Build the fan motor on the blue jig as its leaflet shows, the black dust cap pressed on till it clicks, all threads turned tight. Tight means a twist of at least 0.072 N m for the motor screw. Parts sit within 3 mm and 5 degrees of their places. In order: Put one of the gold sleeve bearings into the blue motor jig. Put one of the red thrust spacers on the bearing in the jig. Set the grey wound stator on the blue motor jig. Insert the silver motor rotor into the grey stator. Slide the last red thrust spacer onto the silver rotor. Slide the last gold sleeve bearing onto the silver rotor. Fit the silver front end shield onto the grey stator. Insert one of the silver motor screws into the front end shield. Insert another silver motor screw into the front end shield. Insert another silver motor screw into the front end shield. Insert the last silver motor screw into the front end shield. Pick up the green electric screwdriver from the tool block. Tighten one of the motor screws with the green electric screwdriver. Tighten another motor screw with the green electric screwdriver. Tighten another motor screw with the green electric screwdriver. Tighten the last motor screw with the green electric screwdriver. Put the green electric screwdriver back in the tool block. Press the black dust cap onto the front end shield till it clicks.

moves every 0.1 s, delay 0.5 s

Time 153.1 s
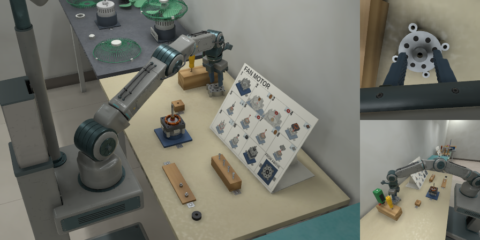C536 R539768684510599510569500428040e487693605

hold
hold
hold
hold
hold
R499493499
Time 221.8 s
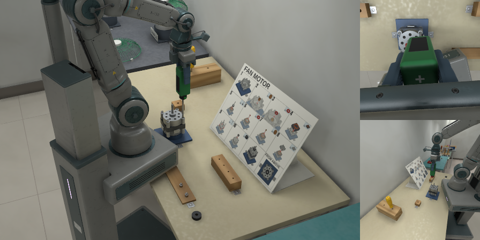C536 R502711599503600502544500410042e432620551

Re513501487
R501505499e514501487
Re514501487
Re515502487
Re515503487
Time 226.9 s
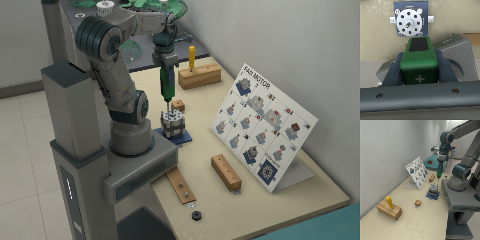C536 R488709594505600502543499410042e446628517

hold
hold
hold
hold
hold
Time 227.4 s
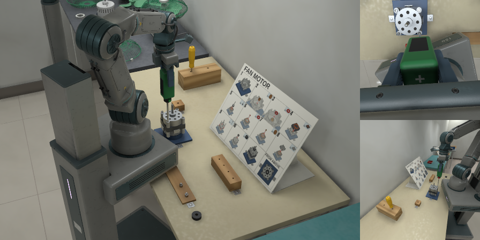C536 R488709594504600501543499410042e447627517

hold
hold
hold
hold
hold
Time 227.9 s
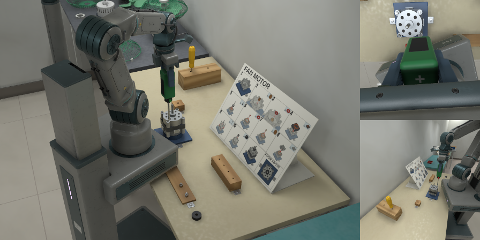C536 R488710594506600502543499410042e446628517

hold
hold
hold
hold
R500502502
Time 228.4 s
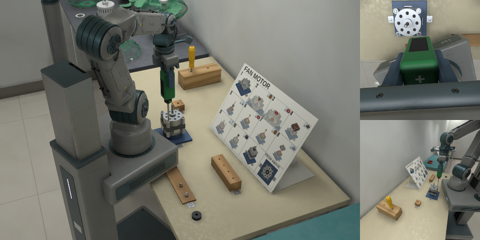C536 R488710593505600501545499410042e447628517

R500499502
R500495501
R500492501
R500489501
R500490501
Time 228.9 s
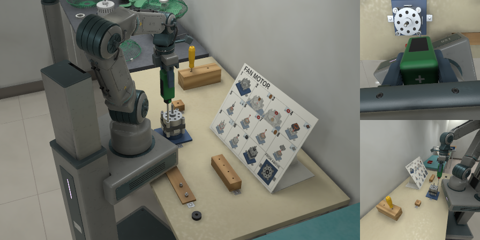C536 R488710593505600500543498410042e447627517

R498491506
R495493513
R490495525
R487497533
R488500530
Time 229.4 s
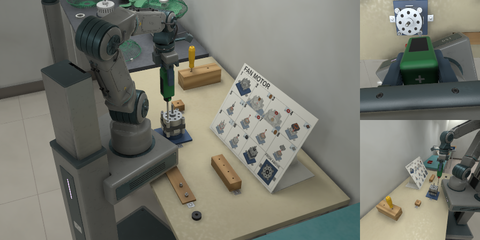C536 R488708594505600502543500410042e446628516

R491501521
R496500509
hold
R500499500
hold
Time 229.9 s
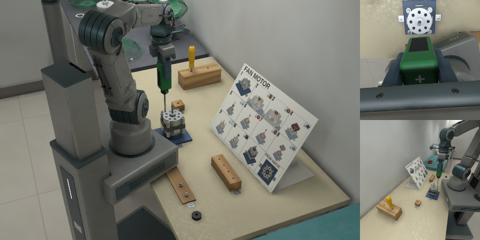C536 R484705603505600502543500410042e448625523

R500500500
R500503500
R499505500500499499500e504501499
R499507500
R500507500
R501508499
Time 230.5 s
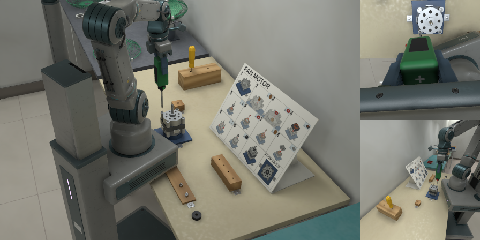C536 R482705608505600502543500410042e449623527

R500508500
R500506499
R500506500
R501507500
hold
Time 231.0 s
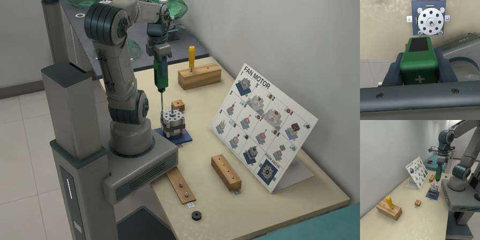C536 R482708608505600502544500410042e450623527

hold
hold
hold
hold
hold
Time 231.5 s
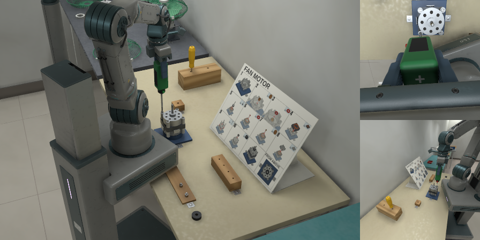C536 R482709608505600502544500410042e450622528

hold
hold
R500507499
hold
hold
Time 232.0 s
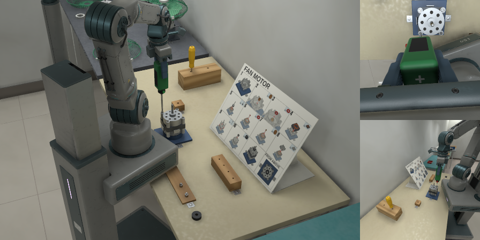C536 R482710608505600502544500410042e450622528

hold
hold
hold
hold
R501506500
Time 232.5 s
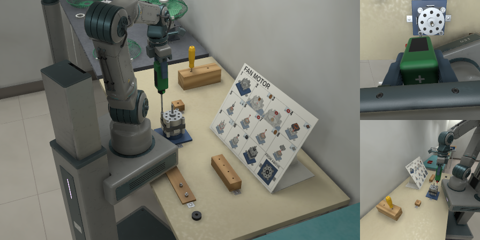C536 R482710608505600502544500410042e450622528

hold
hold
hold
R501506499
hold
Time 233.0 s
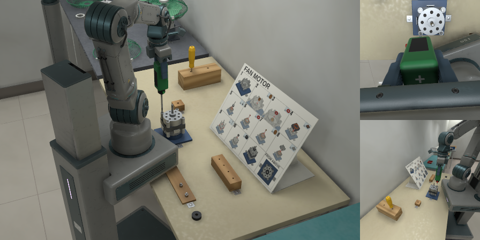C536 R482710608505600502544500410042e450623528

hold
hold
hold
hold
hold
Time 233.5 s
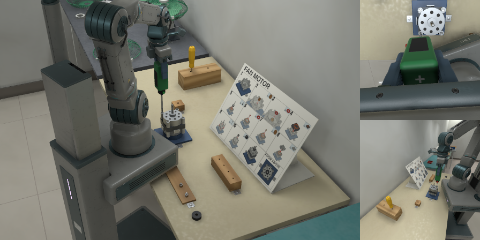C536 R482710608505600502544500410042e450622529

hold
hold
hold
hold
hold
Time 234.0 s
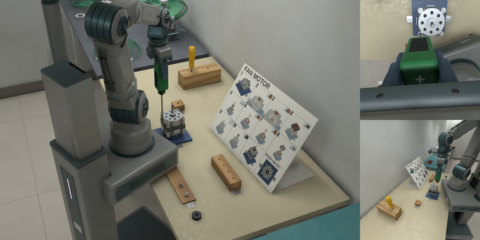C536 R482711608505600503545500411042e450623528

hold
R500502500
R500498500
R500492500
R501485500
